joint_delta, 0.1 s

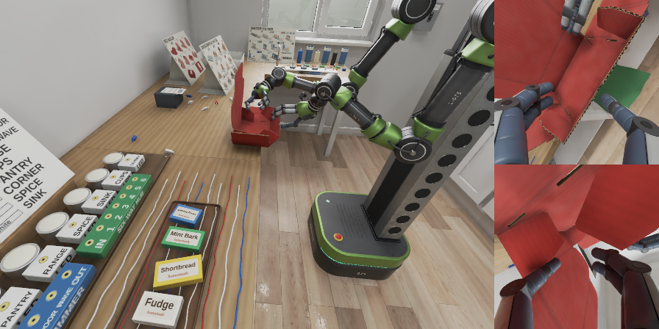R joints 7 16 84 49 -58 -137, 664 -89 87, 18 95 -25, -88 27 39, 46, tips 0 -33 146, 12 30 147, -12 31 146. L joints -21 0 120 15 -96 34, 552 27 82, 82 -17 -54, -56 -39 -73, 70, tips 0 44 145, 12 -43 147, -12 -43 147. Torso joints 550. Base. Camera 637 887 506, 4 -79 -62, -100 -8 4

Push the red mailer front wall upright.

R500503489500498502507t500493501i500500500m500500501 L496516474499510501501t500501500i500500500m500500500 B500500500
